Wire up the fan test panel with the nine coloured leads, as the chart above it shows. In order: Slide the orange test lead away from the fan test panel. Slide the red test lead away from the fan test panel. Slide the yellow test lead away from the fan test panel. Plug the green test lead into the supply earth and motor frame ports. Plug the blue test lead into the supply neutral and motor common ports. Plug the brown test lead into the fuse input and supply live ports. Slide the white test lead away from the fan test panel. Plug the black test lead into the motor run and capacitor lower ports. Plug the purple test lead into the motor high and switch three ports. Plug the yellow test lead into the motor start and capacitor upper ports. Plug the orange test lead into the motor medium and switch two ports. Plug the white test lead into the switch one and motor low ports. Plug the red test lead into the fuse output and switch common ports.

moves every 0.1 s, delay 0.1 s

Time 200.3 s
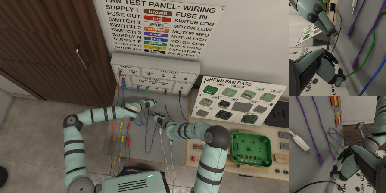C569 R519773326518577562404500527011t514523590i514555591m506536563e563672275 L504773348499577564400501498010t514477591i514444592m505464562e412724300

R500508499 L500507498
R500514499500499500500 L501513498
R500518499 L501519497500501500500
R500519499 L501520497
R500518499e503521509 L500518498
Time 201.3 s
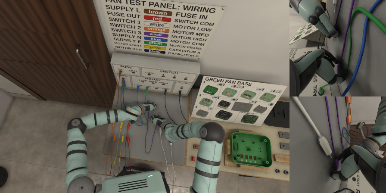C569 R519787326517577562404500526010t514523590i514555591m506536563e563686281 L504787348500577564400501499010t514477590i514444592m505463562e414734298

hold
Lt501500500
Li500501500
Rt501502500i500498501 Lt501496499i501505499m500500499
Rt501504500i500496501 Lt502489496i502511496m501500497
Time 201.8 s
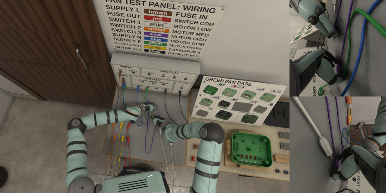C569 R519787325517577562404500526010t514523590i515555591m506536563e563686282 L504787347500577564400501499009t514476590i514445591m505464562e414734299

R501500500 Lt503483492i504517491
R501500500500500500500t501504500i501495500 Lt503483491i504516491m500500497
L500499499t503484492i503514492m500500497
R502500499i500495500
Rt500502500 Li503515492m500500497
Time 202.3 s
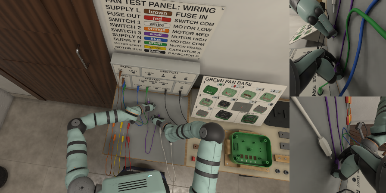C569 R519787326517577562403500526004t514527590i515551591m506536563e563686282 L504787347500577564400501499000t514470589i515450589m505463558e414735299

Rt500501499i500497499 Lt503484491i504516491
Rt501508495i502491494m500500498
Rt502515491i503485490m500500497 Lt503483490i504517490m500500498
Rt503517490i504484489
Rt503518490i504483490m500500497
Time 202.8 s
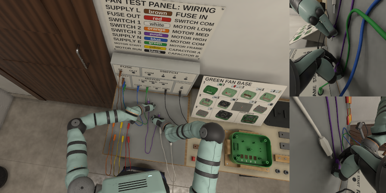C569 R519788326517577562404500526001t515529589i516549590m506536560e563686282 L504787347500577564400501499000t515469589i515451590m505463554e414734299

Rm500500497 Li504518489m500499499
hold
Rm500500497
R501499499
R501496497 L499496497
R501490493m500500498 L498491493t503482489
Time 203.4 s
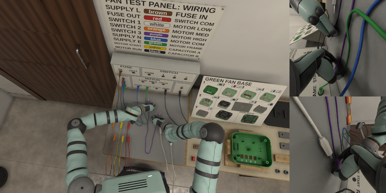C569 R519787325517577562403500526000t515530589i515548591m506536556e563685281 L504787347500577564400501499000t515469590i515451591m505463553e413734299

R500481488t501516491i503485490m500500498 L498482488t503483490i504517490m500500499
R500473484t501511494i503489494m500500498 L497473484t502487493i503513493m500499499
R500465484t500508496i501492496m500501498 L497464482t501491495i502510495
R501458486t500510495i502490495 L498457482t501488494i503512493
R502453489499499502500t501512494i503488493 L499452483499501501500t501486493i503513492
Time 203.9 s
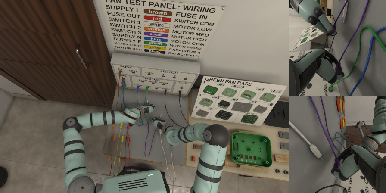C569 R519776319517577562404500526000t515530590i515548591m506537553e564674276 L503776341500577564400501499000t515470590i515451591m505462552e409729299

R503450493498498503500t501514492i503486491 L500450486497502501500t501484491i503515490e497460502
R504448497497497503500t502516491i504485490 L501448489497502501500t502483489i504517489
R505448500497497504500t502517489i504483488 L501448490497502500500t502481487i504518487
R507448503498498504500 L502448491497502500500t503481488
R510449506498498504500e524486467 L505448493497502500500
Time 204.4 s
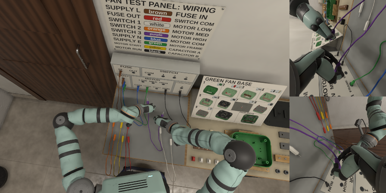C569 R521749316510579560403496522000t515530589i515548591m506537552e574656258 L502749334501579561400500502000t515469590i515452591m505462552e406709299

R517452509497497504500t502517490 L511452496496502500500
R525459514497497503500 L518458498497503501500t502483490i503517489
R534472520497498504500e552537492 L527471503498503501500t502487493i503513492
R541484525497498504500e551551501 L532486508498502500500t501491495i502510495
R544493529498498503500e541554506 L532502513497502500500t501489494i502512494
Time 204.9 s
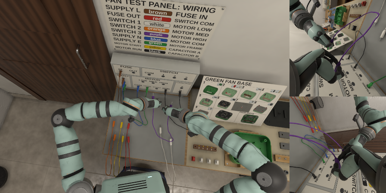C569 R534726324501583556402489518000t515530589i515548591m506537552e600666244 L512726333504583556400500507000t515469590i515452591m505462552e418694300

R538498529498498503500e527548510 L526516516497502500500t502486492i503513492
R524502526498498503500e513536514 L514530518498502499500t502484491i501515490
R510505521499498502500e502525518 L503540519498502499500t503483489i502517488
R503506519500499502500e498521519 L498544520498502499500t503481488i504518487
R502506520499499502500e496520519 L498543521498502499500
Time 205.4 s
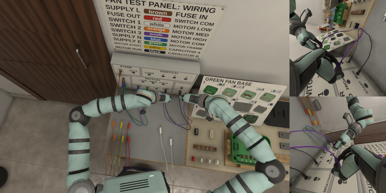C569 R549727339494585552402485515000t515530589i516548591m506537552e607684251 L522741343506586551401500511000t515470590i515452592m505462552e428706303

R503505522e493519521 L500533522499502500500
R503505522500500501500e492519522 L502523522499501500500
R501503518e492516518 L503512518e509511499
R498500513e492512514 L502504513e512507500
L501499506501500500500t503483489i504517488
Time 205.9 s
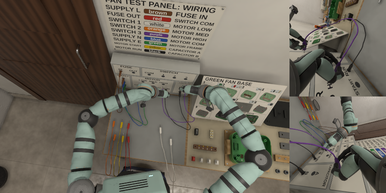C569 R551731351492586551403483514000t515530589i515548591m506537552e604692260 L524755355507587548401500513000t515469590i516452592m505462552e434715304

R498497500t501515491i503485490 Lt503482489
Rt500511494i502489493 Li504517489
R499499499t500506497i502492496m500501499 Lt502487493i503513492
Ri501493496 Lt501491495i502509495
Lt501491496
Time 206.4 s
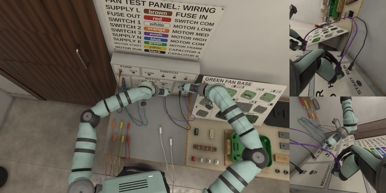C569 R551730352492586551403483514001t514529590i518548591m506538552e604693260 L524755356507587549401500513000t516470590i515452592m505462552e434715304

R498498499m500500501
L497498498
hold
hold
hold
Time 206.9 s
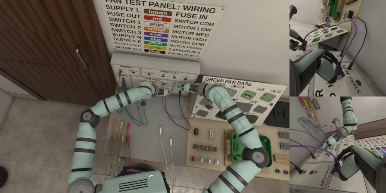C569 R550730352492586551403483514002t514529590i517548591m506538553e604693260 L524755356507587549401500513001t516470590i516452592m505462552e434715304

hold
hold
R498499500 L501499498
R498500501 L502500498
R499500502e497509507 L501500500
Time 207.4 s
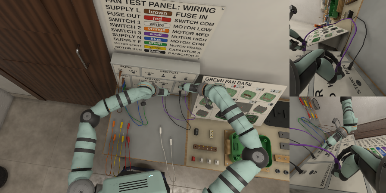C569 R550731352492586551403483514002t514529590i517548591m506538553e603693261 L524755356507587549401500513001t516470590i516452592m505462552e435715304

R500498502e498510506 L499499501
R500498502e497507506 L499498502
R499498503e496506506 L499498503
R499497503e496507506 L499498504
R499498503e495507508 L499498503
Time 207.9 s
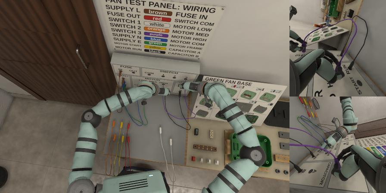C569 R551731355492586551403483514002t514529590i517548591m506538553e603696263 L525756358507587549401500513001t516470590i516452592m505462552e436716304

hold
R499498500t502508497 L499498500
Lt501488493i501510494
Lt501486492i501512493
R499499500 Lt502484490i503515491
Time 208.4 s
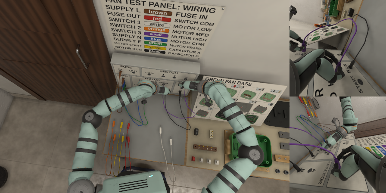C569 R551731355492586551403483514002t515529590i517548591m506538553e602697263 L525755358507587549401500513001t516470590i515452592m505462552e437716304

R499498502 L498498502t502482489i503516489
R499498504 L498497504t501486492i501513492
R500499505t501510495i500491494e495511508 L498498506
R500500506t501512494i501489493 L497499507t502484491i503515491
Rt501513493i502487492 Lt502482489i504516489
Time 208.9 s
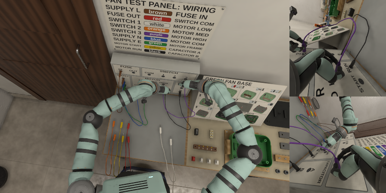C569 R551730356492585551403482514002t516529590i516548591m506538553e601699265 L525755359507587549401500514001t516470590i515452592m505462552e438716304

Rt502515492i503486491 Lt502481487i504518487
Rt502517490i504484489 Lt502481488
Ri503483488
hold
Rt501514492i503486491 Lt501485491i503515490
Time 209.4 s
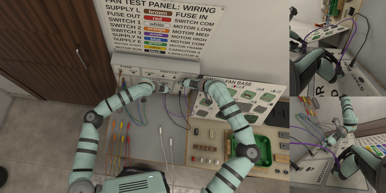C569 R551730357492585551402483514001t516530589i516548591m506538553e601700265 L524755360507587549401500514000t516469590i516451592m505462552e438716304

Rt500506497i501494497 L498498501t500494497i501507497
R499499499t500499500i499500500 L498498499t500501500i500500501
Ri500501500e499507503 Lt500501500i500499500
R499499497t500498500i500502500 L498499498t500502500i500498500
R498498491 L498499493i500498499
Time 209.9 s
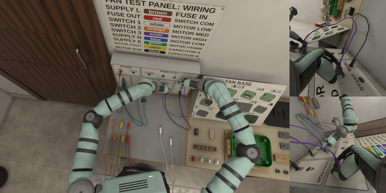C569 R551731357492586551403483514003t516528590i515550591m506538553e602701265 L524755360507587549401500513003t516471590i516450592m505462552e437716304

R497497485 L497498487t500501499
R498497483 L497497484
R498498485i500501500m500499502 L497497486i500499500m500501503
R498498491t499500500m500499505 L498499492t499501501i499499500m500501505
R499499497t499500501
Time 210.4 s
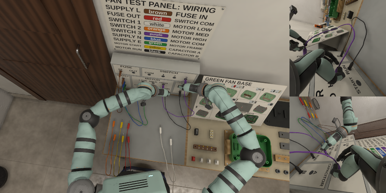C569 R550730351492585552403483514005t516527590i515551591m506538554e606700260 L523755354507587549401500513005t516472589i516448592m505462554e433715304

Ri499501501m500500505 Lm500500505
Rm500500505 Lm500500505
hold
Lm500501503
L499497498m500500501
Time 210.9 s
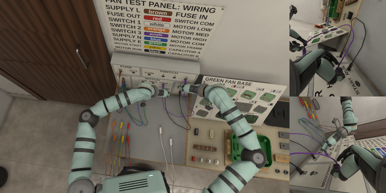C569 R550730351492586551403483514005t515527591i515552592m506537561e606700260 L523755354507587549401500513006t515474591i515447592m505463560e433715304

R499497498m500500501 Lm500500501
Rt500499500
L499498499
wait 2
Rt500505500i501494500 L499498499t500496500i501505500
R499498500
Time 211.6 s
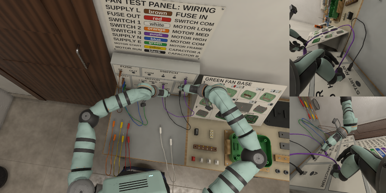C569 R550730350492586551403483514006t515526591i515552592m506537562e606700260 L523755354507587549401500513005t515473591i515447592m505463562e433715304

R499498501i501494500 L499498500i501505500
Rt500503500i501494499 Lt499497500i500505500
R499499500t500502500 L499499500t499497500i500505500
R499499500t500503500i501495499 L499499500i500505500
R499498500t500504500i501495499 L499498500t500496500i501505499
